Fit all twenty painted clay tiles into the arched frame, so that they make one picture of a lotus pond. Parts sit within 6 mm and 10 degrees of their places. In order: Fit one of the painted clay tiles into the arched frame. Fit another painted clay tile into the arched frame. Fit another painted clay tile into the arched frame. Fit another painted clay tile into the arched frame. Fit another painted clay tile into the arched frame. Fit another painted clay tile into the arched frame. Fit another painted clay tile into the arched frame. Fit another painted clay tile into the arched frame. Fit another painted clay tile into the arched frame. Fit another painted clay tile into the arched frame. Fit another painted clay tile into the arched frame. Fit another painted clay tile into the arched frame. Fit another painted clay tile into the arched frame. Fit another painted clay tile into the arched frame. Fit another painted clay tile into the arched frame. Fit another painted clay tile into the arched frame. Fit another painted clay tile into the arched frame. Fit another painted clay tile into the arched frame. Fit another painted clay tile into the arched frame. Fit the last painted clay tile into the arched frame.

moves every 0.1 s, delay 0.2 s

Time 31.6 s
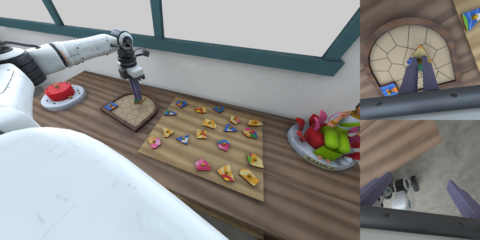C547 R611581228500600500549500413128e610514153 L448606386500600500573500431010e404538325 E536547

L475499507500482500500
L475500507500482501500
L475500508500481501500
L475500508500481500500
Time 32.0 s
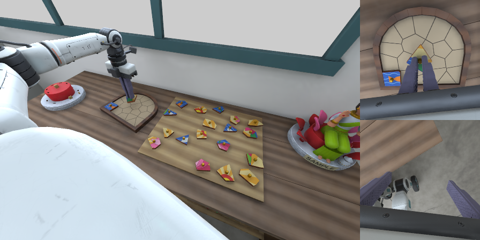C547 R611581228500600500549500413128e610514153 L436606390500600500591500458010e401537323 E536547

L475501508501481500500
L475504508501482500500
L476506507500482501500
L480506506500481501500
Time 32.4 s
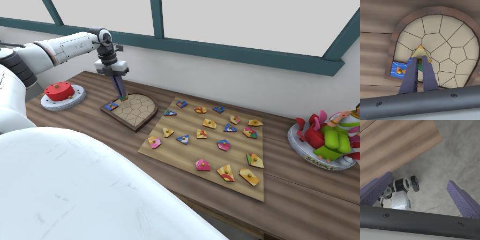C547 R611581228500600500549500413128e610514153 L425607393500600500599500486010e400537322 E536547

L485505505500482500500
L491504503500487500500
L495504502501493500500
hold
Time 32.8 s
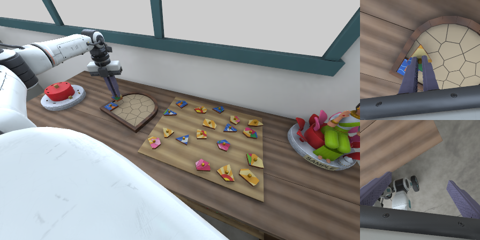C547 R611581228500600500549500413128e610514153 L417609396500600500599500511010e401538323 E536547

L499500500500499500500
hold
hold
L500505500
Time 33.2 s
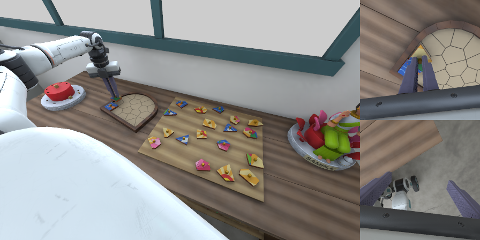C547 R611581228500600500549500413128e610514153 L414610397500600500598500521010e401538323 E536547

L500510500
L500511500
L500510500
L500508501
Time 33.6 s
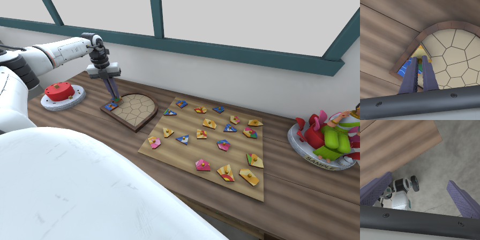C547 R611581228500600500549500413128e610514153 L414612397500600500598500521010e401538323 E536547

L499506501
L499504500
L499503500
hold
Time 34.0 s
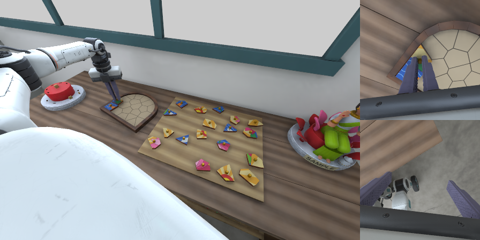C547 R611581228500600500549500413128e610514153 L414616397500600500598500521010e401539323 E536547

hold
L500500500500500500514
hold
hold
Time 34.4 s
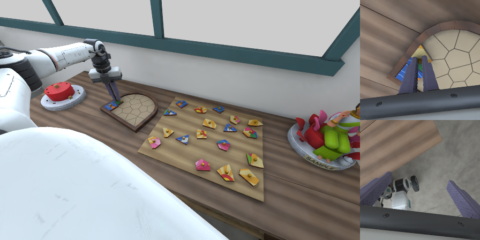C547 R611581228500600500549500413128e610514153 L414617397500600500598500521010e401539323 E536547

hold
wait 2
L500493500
L501486500
L506484500500499500500
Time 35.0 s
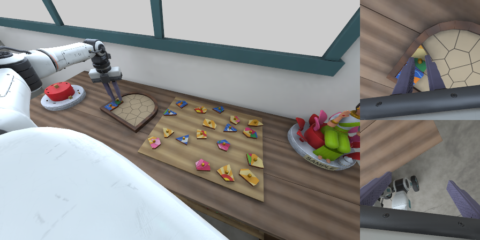C547 R611581228500600500549500413128e610514153 L414617397500600500598500521024e401539323 E536547

L512486500500497500500
L523490499500495500500
L534494498500493500500
L543497498499492500500
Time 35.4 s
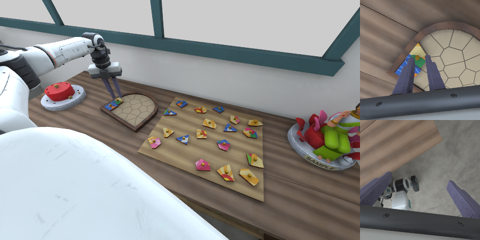C547 R611581228500600500549500413128e610514153 L417611397500600500597500523024e401538323 E536547

L550499498499492500500
Re500500500 L553500498500492500500e519497512
L553500497500492500500e521496513
L553499498500492500500
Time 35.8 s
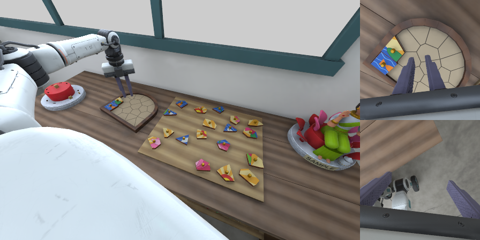C547 R611581228500600500549500413128e610514153 L435609396500600500594500534024e406538327 E536547

L553500497500492500500
L553501497500492500500
L553500498500492499500
L553501498500492499500
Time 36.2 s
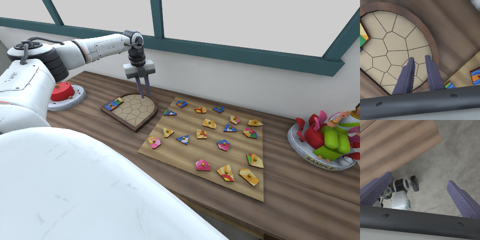C547 R611581228500600500549500413128e610514153 L458609395500600500589500545024e417537333 E536547

L553503498500493500500
L552505498500493500500
L550506498500492500500
L542507498500492500500
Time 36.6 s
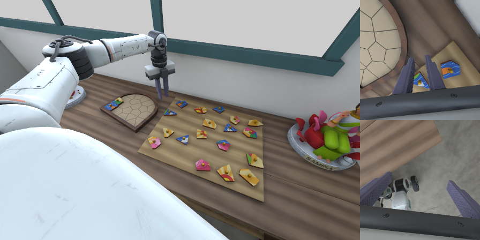C547 R611581228500600500549500413128e610514153 L482610394500600500583500555024e432538338 E536547

L532506499501493499500
L520504499501495499500
L511503499500497500500
L505502500
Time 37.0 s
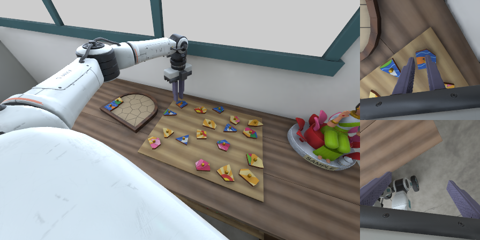C547 R611581228500600500549500413128e610514153 L500613393500600500576500565024e448540339 E536547

hold
hold
hold
hold
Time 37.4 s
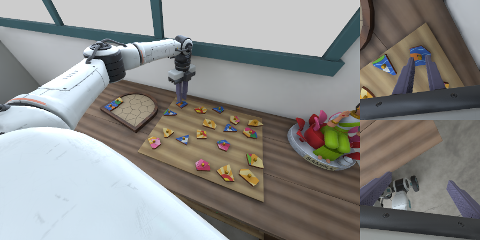C547 R611581228500600500549500413128e610514153 L504613393500600500574500567024e451540339 E536547

L500504500
L500509501
L500511501
L500510500
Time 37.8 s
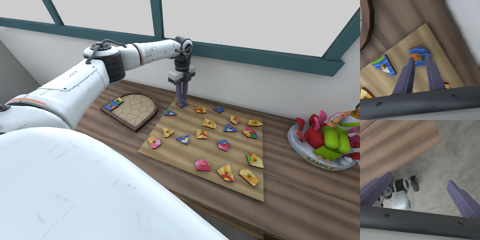C547 R611581228500600500549500413128e610514153 L503614393500600500574500567024e451540339 E536547

L500506500
L500503500500500500483
L500503500
L500503500
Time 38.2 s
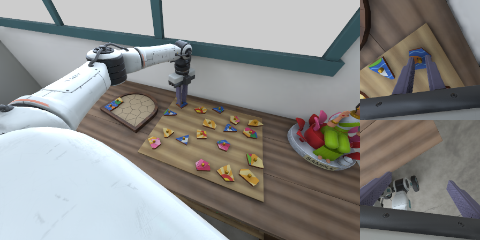C547 R611581228500600500549500413128e610514153 L503618393500600500574500567024e452542339 E536547

L500502500
hold
hold
L500502500500500500496
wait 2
L500495500
L499489500
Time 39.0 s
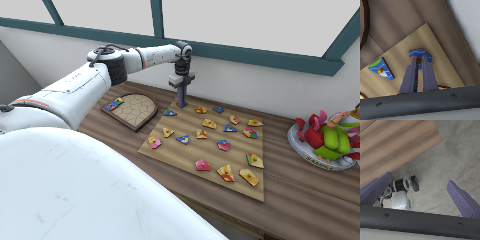C547 R611581228500600500549500413128e610514153 L503619393500600500574500567010e452543339 E536547

L495483499500503500500
L490481498500506500500
L481483497500511499500
L472487495500516500500
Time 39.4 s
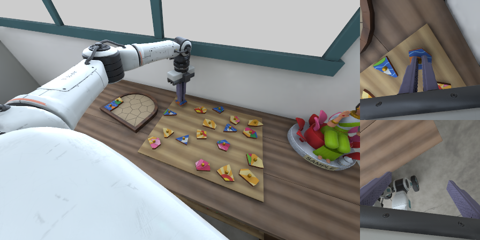C547 R611581228500600500549500413128e610514153 L502613393500600500576500564010e450541339 E536547

L464488494500518500500
L459490493499519500500
L456494492499519500500e459494491
L456498492500518500500
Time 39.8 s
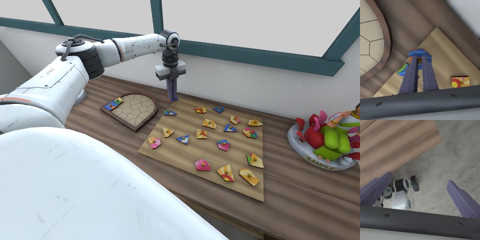C547 R611581228500600500549500413128e610514153 L489608390500600501590500544010e437538339 E536547

L456500492500518500500
L455501492499518500500
L456500493499518500500
L456500492500518501500
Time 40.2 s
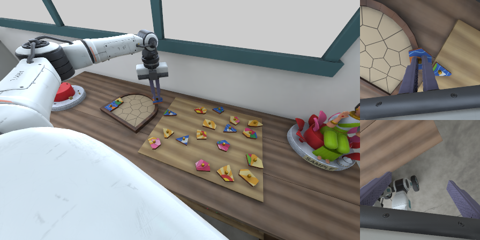C547 R611582228500600500549500413128e610515153 L469607387500600500599499517010e419537333 E536547

L456500492500518501500
L456500492500518500500
L456500493499518500500
L456501493499518500500
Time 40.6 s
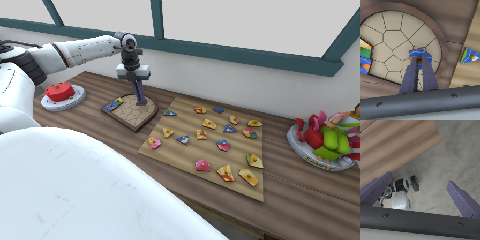C547 R611582228500600500549500413128e610515153 L449607384500600500599500490010e404537326 E536547

L456504493500518500500
L458506492500519501500
L465506494500519501500
L473505496500517500500
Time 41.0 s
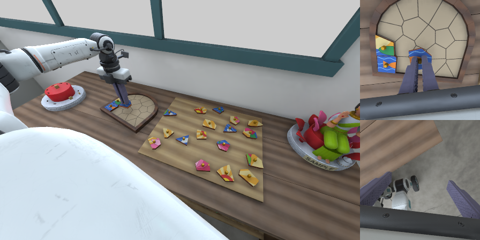C547 R611582228500600500549500413128e610515153 L430609380500600500593500463010e394537316 E536547

L482504497500512500500
L490503498500507500500
L496502499
L499501500500501501500
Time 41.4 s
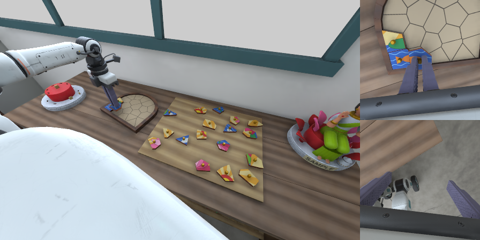C547 R611582228500600500549500413128e610515153 L420611379500600500583500444010e388537311 E536547

hold
L501499500500500500500
L500500500
L500505500
